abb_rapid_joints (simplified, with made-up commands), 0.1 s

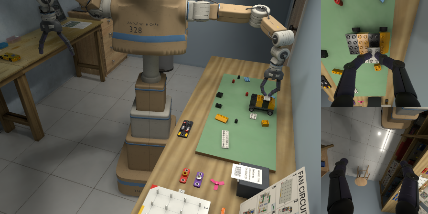R joints -37 147 44 85 -84 42 37, 404 -369 404, 0 0 -100, 0 100 0, 126, tips 0 -74 146, 0 74 147. L joints 106 91 -122 74 -75 5 -31, 216 661 135, 0 -1 -100, 24 97 -1, 6, tips 0 8 146, 0 -14 148. Torso joints 587. Base. Camera 1495 220 892, -82 -9 -57, -11 99 0
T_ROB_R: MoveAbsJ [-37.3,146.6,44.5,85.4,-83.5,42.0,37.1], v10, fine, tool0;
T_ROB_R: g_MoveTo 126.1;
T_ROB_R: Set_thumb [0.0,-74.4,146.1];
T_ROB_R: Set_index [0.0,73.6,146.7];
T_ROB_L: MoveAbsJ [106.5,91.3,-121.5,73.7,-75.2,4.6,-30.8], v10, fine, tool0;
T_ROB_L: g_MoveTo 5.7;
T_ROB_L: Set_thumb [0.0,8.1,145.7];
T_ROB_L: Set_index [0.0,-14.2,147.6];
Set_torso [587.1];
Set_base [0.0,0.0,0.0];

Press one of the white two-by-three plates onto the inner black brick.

T_ROB_L: MoveAbsJ [105.8,90.9,-121.9,72.9,-74.4,4.8,-32.0], v50, fine, tool0;
T_ROB_L: g_MoveTo 0.0;
T_ROB_L: Set_thumb [0.0,-15.4,131.2];
T_ROB_L: Set_index [0.0,23.3,123.6];
Set_base [-0.2,0.1,0.0];
